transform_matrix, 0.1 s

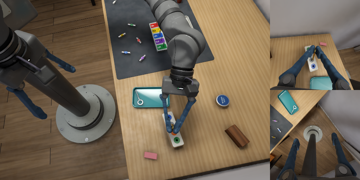R 416 0 271, 0 0 -100, 30 -95 0, 124. L 700 147 106, 37 -64 -67, -85 -52 4, 2. Camera 717 14 654, -32 27 -91, 77 64 -8
right matrix: 0.954 0.299 0.000 0.416 0.299 -0.954 0.000 0.000 0.000 0.000 -1.000 0.271; gripper: 0.124
left matrix: 0.376 -0.851 0.367 0.700 -0.557 -0.524 -0.644 0.147 0.740 0.038 -0.671 0.106; gripper: 0.002

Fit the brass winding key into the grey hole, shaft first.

right matrix: 0.954 0.299 0.001 0.416 0.299 -0.954 0.000 0.000 0.001 0.000 -1.000 0.271
left matrix: 0.326 -0.866 0.380 0.703 -0.561 -0.501 -0.659 0.145 0.761 0.001 -0.649 0.105; gripper: 0.000
